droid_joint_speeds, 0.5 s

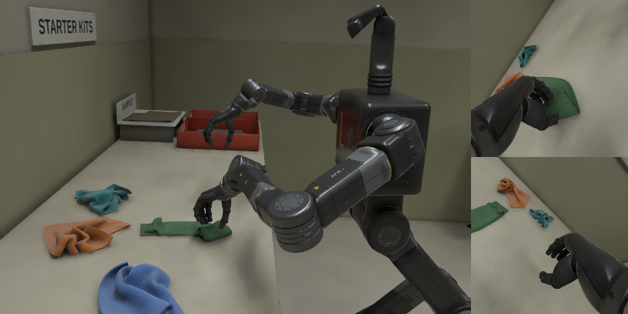R joints 58 75 -45 123 64 -70 38, 455 -311 202, 9 1 -100, 99 15 9, 40, tips 15 19 124, 21 74 125, 4 74 125, -13 75 122, -28 77 109. L joints 66 35 -81 113 42 -61 41, 448 21 52, 4 -3 -100, -76 65 -5, 36, tips 15 -21 124, 21 -73 125, 4 -73 125, -13 -73 121, -27 -74 109. Torso joints 281. Base. Camera 408 1170 602, -1 -96 -29, -100 0 4

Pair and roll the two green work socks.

[0.00, 0.00, 0.00, 0.00, 0.00, 0.00, 0.00, 0.59, 0.000, 0.000, 0.000, 0.000, 0.000, 0.000, 0.000, 0.000, 0.000, 0.000, 0.000, 0.000, 0.000, 0.000, 0.000, -0.22, 0.13, -0.01, 0.06, -0.31, 0.26, 0.04, 0.62, 0.000, 0.000, 0.000, 0.000, 0.000, 0.000, 0.000, 0.000, 0.000, 0.000, 0.000, 0.000, 0.000, 0.000, 0.000, 0.000, 0.000, 0.000, 0.000]
